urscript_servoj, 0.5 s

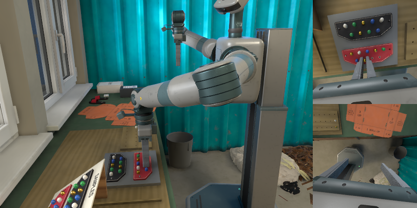R joints 111 57 -67 141 -50 104 -88, 324 -261 336, 0 0 -100, 0 -100 0, 128. L joints 104 74 -122 127 82 -73 63, 437 409 44, 0 0 -100, 17 -98 0, 11. Torso joints 634. Base. Camera 300 1240 537, 10 -95 -29, -99 -10 -3
servoj([1.9320, 0.9962, -1.1702, 2.4687, -0.8789, 1.8218, -1.5374]) # right
rq_move(0) # right
servoj([1.8101, 1.2936, -2.1235, 2.2080, 1.4286, -1.2724, 1.0931]) # left
rq_move(233) # left
set_torso([0.634])
set_base([0.000, 0.000, 0.0000])

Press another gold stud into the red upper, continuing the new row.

servoj([1.9307, 0.9968, -1.1709, 2.4699, -0.8804, 1.8209, -1.5377]) # right
servoj([1.8088, 1.2980, -2.1240, 2.2060, 1.4271, -1.2721, 1.0873]) # left
rq_move(254) # left
set_base([0.000, 0.000, 0.0003])
